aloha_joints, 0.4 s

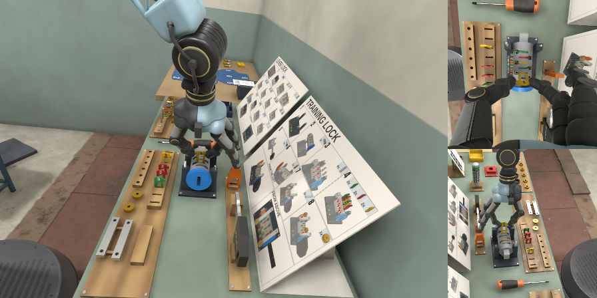R joints 16 37 10 105 18 36 -11, 732 -21 124, 10 27 -96, 98 -20 4, 24, tips 0 -25 176, 30 97 176, 0 22 177, -30 95 176. Torso joints 517. Camera 637 -550 487, 24 80 -54, 97 -21 12
[0.285, 0.650, 0.177, 1.836, 0.312, 0.628, -0.201, 0.16, 0.000, -0.025, 0.176, 0.030, 0.097, 0.176, 0.000, 0.022, 0.177, -0.030, 0.095, 0.176, 0.517]

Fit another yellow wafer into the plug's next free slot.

[0.232, 0.644, 0.149, 1.831, 0.237, 0.625, -0.110, 0.06, 0.000, -0.014, 0.172, 0.030, 0.097, 0.176, 0.000, 0.005, 0.172, -0.030, 0.094, 0.176, 0.518]
